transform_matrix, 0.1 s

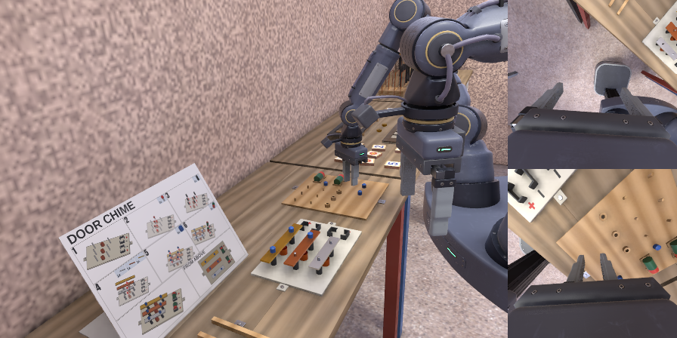R 311 -382 93, 0 0 -100, 43 -91 0, 29. L 349 303 359, 0 0 -100, 0 -100 0, 110. Base. Camera 561 829 651, 5 -92 -38, -100 -1 -9
right matrix: 0.905 0.425 0.004 0.311 0.425 -0.905 0.001 -0.382 0.004 0.000 -1.000 0.093; gripper: 0.029
left matrix: 1.000 0.000 -0.002 0.349 0.000 -1.000 0.000 0.303 -0.002 0.000 -1.000 0.359; gripper: 0.110
base: 0.000 0.000 0.000

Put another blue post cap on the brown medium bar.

right matrix: 0.905 0.425 0.001 0.282 0.425 -0.905 -0.003 -0.428 0.000 0.003 -1.000 0.085
left matrix: 1.000 0.000 -0.002 0.349 0.000 -1.000 0.001 0.303 -0.002 -0.001 -1.000 0.359
